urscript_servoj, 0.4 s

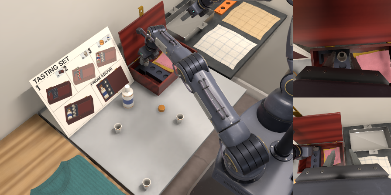R joints -3 26 -3 86 -28 36 13, 629 -257 246, 57 0 -82, 0 -100 0, 45. L joints -24 77 -5 36 -21 58 21, 701 -47 66, 30 -5 -95, -16 -99 0, 44. Torso joints 496. Base. Camera 23 764 1149, 39 -47 -80, -76 -64 1
servoj([-0.0594, 0.4490, -0.0480, 1.4941, -0.4891, 0.6198, 0.2304]) # right
rq_move(151) # right
servoj([-0.4147, 1.3516, -0.0831, 0.6268, -0.3651, 1.0109, 0.3639]) # left
rq_move(154) # left
set_torso([0.496])
set_base([0.000, 0.000, 0.0000])

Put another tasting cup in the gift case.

servoj([-0.4212, 1.1683, -0.0934, 0.8636, -0.3643, 0.9667, 0.3880]) # left
set_base([0.000, 0.000, 0.0001])
